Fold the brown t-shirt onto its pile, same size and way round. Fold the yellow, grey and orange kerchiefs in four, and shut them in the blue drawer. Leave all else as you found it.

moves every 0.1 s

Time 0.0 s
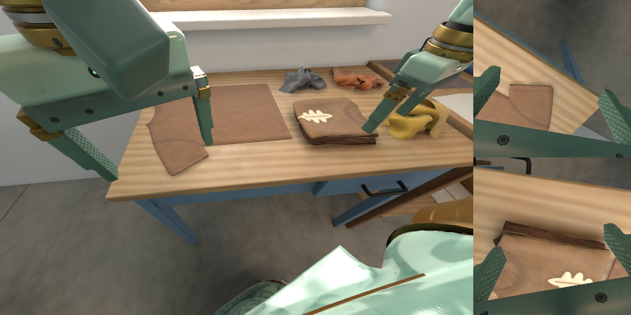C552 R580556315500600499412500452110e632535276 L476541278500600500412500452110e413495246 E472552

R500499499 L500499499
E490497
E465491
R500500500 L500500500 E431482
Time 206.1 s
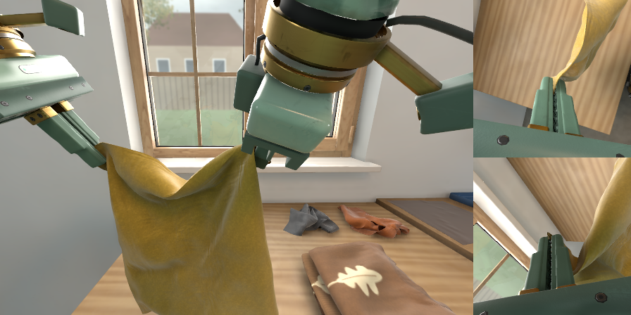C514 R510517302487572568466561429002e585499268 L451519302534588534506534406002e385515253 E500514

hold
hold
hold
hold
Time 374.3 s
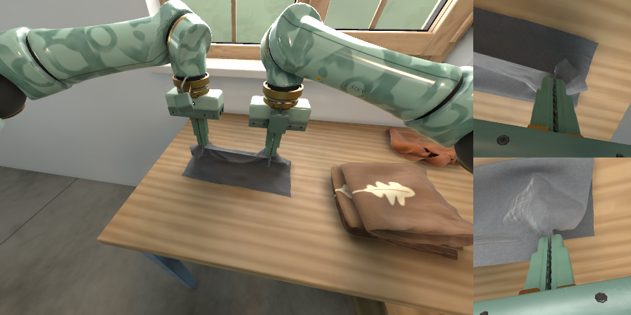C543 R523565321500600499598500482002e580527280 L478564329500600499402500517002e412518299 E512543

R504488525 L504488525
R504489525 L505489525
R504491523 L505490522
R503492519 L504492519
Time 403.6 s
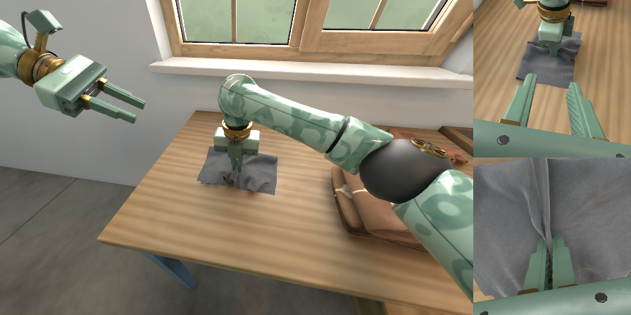C543 R503589328500600501598500483004e559543284 L448542324583555507494521402035e369537262 E512543

hold
hold
hold
hold
hold
hold
hold
hold
R500502499
hold
R500503499
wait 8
R500502499
hold
hold
R500498499
R501496499499501500500
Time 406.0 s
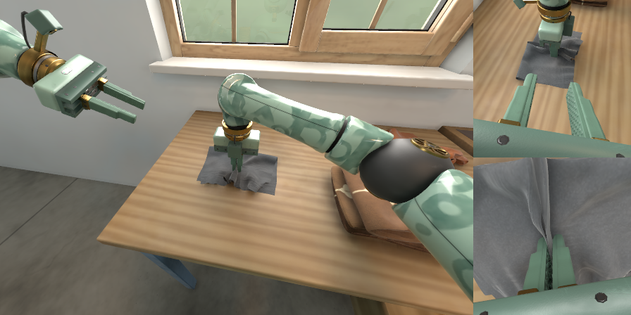C543 R503589327500600501598500483004e559542284 L448542324583555507494521402035e369537262 E512543

R501491499
R500486499
R500482499
R500480500
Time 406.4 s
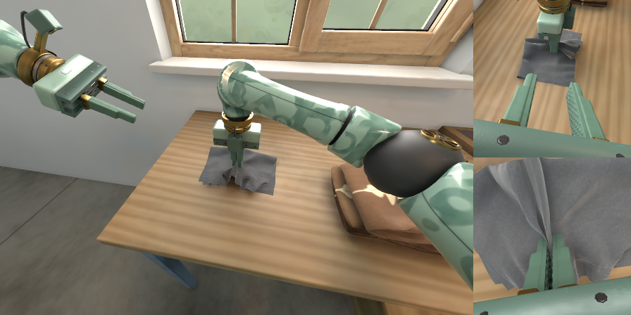C543 R503582327500600500598500482004e559539284 L448542324583555507494521402035e369537261 E512543

R500480500
R500479499
R501479499
R501479499
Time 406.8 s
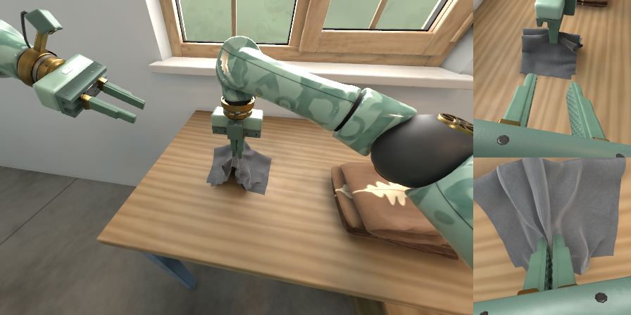C543 R503575327500600500598500482004e558533284 L448542324583555507494521402035e369537261 E512543

R501480498
R502479497
R503479496
R503479495499500499500
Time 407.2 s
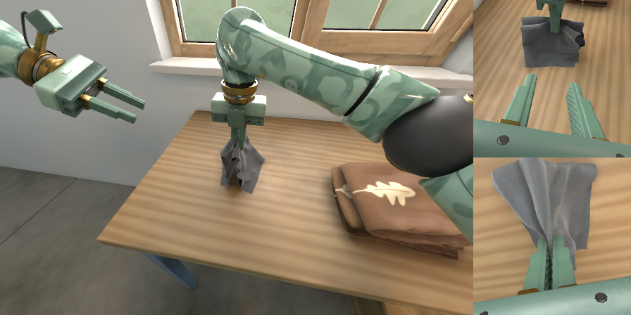C543 R504565326500600500598500482004e558527283 L448542324583555507494521402035e369537261 E512543

R503480495
R503481494
R504483494
R505484493
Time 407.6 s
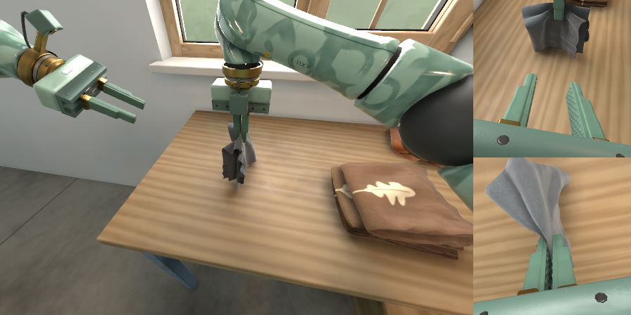C543 R505558324500600499598500482004e559521282 L448542324583555507494521402035e369537261 E512543

R506485491
R507486490
R509486488
R510487487
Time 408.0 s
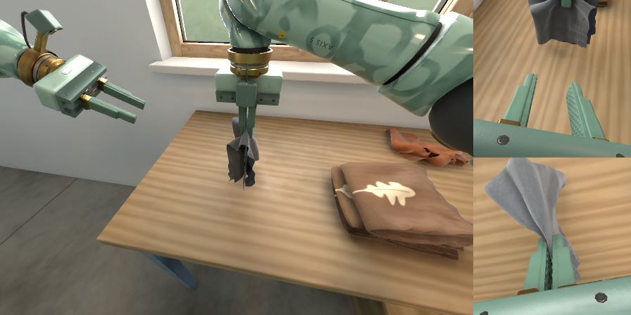C543 R508552320500600499598500482004e563517281 L448542324583555507494521402035e369537261 E512543

R511488486
R511488485
R511490485
R510492486
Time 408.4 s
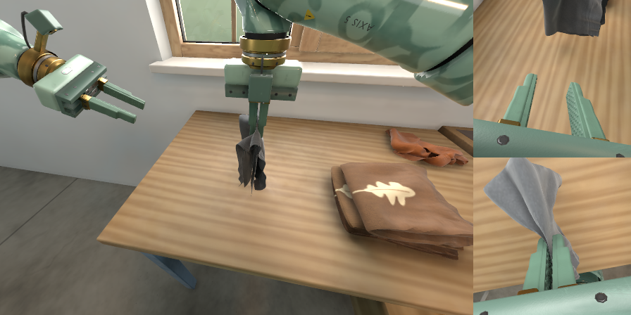C543 R513547314500600499598500482004e570513279 L448542324583555507494521402035e369537262 E512543

R508494489
R505496492
R503497495
hold
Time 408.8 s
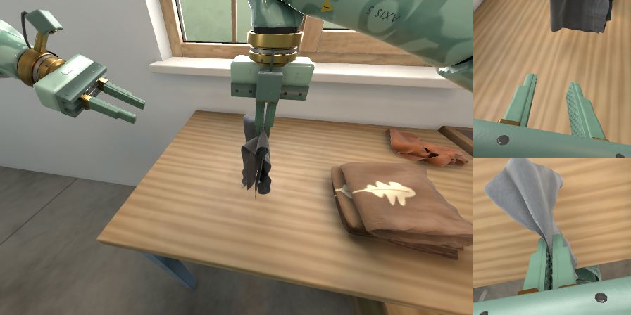C543 R514546311500600499598500482004e574511277 L448542324583555507494521402035e369537261 E512543

hold
hold
hold
hold
